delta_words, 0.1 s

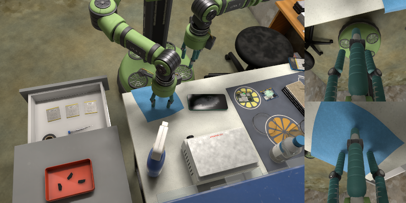R 75 775 464, 0 100 0, -3 0 -100, 53. L 183 688 605, 0 100 0, -87 0 -49, 46. Camera 1051, 5 86 51, 100 -5 0

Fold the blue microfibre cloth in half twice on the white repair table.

R left 15 up 18 near 3 cw 1 close 3 L left 4 down 6 near 7 cw 1
